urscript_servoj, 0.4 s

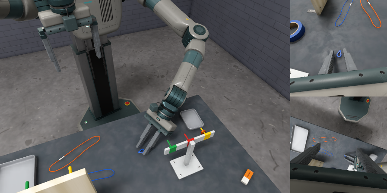R joints 116 47 -90 120 -65 97 -105, 476 -218 383, 0 0 -100, 0 100 0, 128. L joints 70 16 -92 73 -84 40 -35, 689 -108 22, 10 -66 -75, -99 -15 0, 31. Torso joints 783. Camera 1052 -327 762, -59 38 -71, 54 84 0
servoj([2.0301, 0.8164, -1.5751, 2.0950, -1.1328, 1.6943, -1.8353]) # right
rq_move(0) # right
servoj([1.2138, 0.2817, -1.6011, 1.2752, -1.4666, 0.6966, -0.6109]) # left
rq_move(193) # left
set_torso([0.783])

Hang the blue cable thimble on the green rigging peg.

servoj([1.2092, 0.2731, -1.5997, 1.2601, -1.4621, 0.6992, -0.6227]) # left
rq_move(199) # left
